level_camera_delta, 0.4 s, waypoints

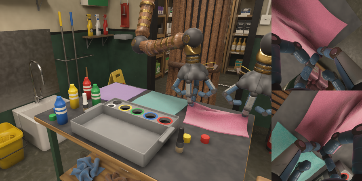R 266 364 783, 10 99 -7, -56 0 -83, 1, tips 0 1 172, 34 0 132, 1 21 181, -34 0 132. L 438 364 658, -11 99 6, 57 1 82, 0, tips 0 16 182, 35 0 132, 0 -3 172, -34 0 132. Base. Camera 428, 0 37 93, 100 0 0

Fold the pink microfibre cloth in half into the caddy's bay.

R500497500500500500499t500503498i500500501m499487494r500500501 L500498500501500499500t500488494i500500500m500507496r500500501 B500500500
